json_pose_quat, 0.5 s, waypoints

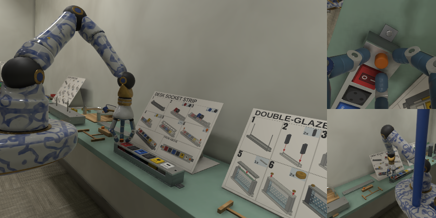R 415 40 61, 0 0 -100, 98 20 0, 33, tips 0 -24 146, 20 12 146, -21 12 146. Base. Camera 92 -790 338, 53 84 -15, 85 -52 10
{"arm": {"position": [0.415, 0.040, 0.061], "rotation": [0.000, -0.631, -0.776, -0.001], "gripper": 0.033, "thumb": [0.000, -0.024, 0.146], "index": [0.020, 0.012, 0.146], "middle": [-0.021, 0.012, 0.146]}, "base": [0.000, 0.000, 0.000]}

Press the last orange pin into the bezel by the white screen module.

{"arm": {"position": [0.415, 0.049, 0.085], "rotation": [-0.001, -0.631, -0.776, -0.002], "gripper": 0.034, "thumb": [0.000, -0.025, 0.147], "index": [0.022, 0.012, 0.146], "middle": [-0.022, 0.012, 0.146]}}
